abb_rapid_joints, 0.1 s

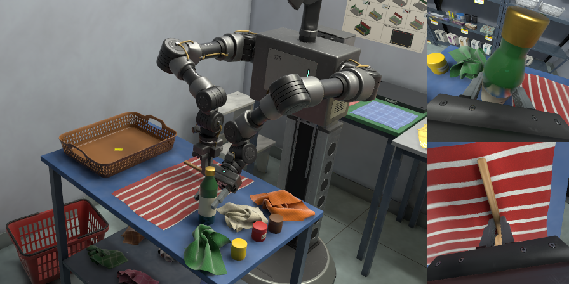R joints 95 10 -113 104 -68 0 92, 466 -81 35, -1 0 -100, -100 -1 1, 13. L joints 99 -5 -138 97 -64 -56 -154, 655 94 83, 88 8 -46, 9 -100 0, 57. Torso joints 702. Base. Camera 1591 918 947, -67 -58 -47, -68 73 7
T_ROB_R: MoveAbsJ [95.1,10.0,-112.6,103.8,-67.6,0.2,92.1], vmax, fine, tool0;
T_ROB_R: g_MoveTo 13.0;
T_ROB_L: MoveAbsJ [99.0,-5.2,-137.8,96.6,-64.2,-55.5,-153.7], vmax, fine, tool0;
T_ROB_L: g_MoveTo 57.2;
Set_torso [702.0];
Set_base [0.0,0.0,0.0];

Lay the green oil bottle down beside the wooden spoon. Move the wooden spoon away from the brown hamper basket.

T_ROB_R: MoveAbsJ [93.3,9.5,-113.1,103.0,-67.1,-1.5,92.4], vmax, fine, tool0;
T_ROB_R: g_MoveTo 0.0;
T_ROB_L: MoveAbsJ [99.0,-5.1,-137.9,96.6,-64.2,-55.6,-153.7], vmax, fine, tool0;
T_ROB_L: g_MoveTo 47.2;
